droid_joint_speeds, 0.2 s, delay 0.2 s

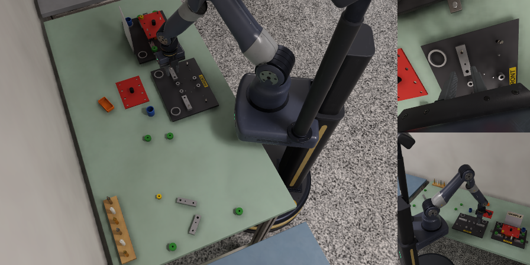R joints 19 50 96 0 35 39, 458 -142 880, -1 0 -100, -85 -53 1, 30. Torso joints 585. Base. Camera 214 857 2134, 6 -49 -87, -99 -12 -1

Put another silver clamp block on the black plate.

[-0.58, -0.11, 0.34, -0.04, -0.24, 0.23, 0.72, 0.000, 0.000, 0.000, 0.00]
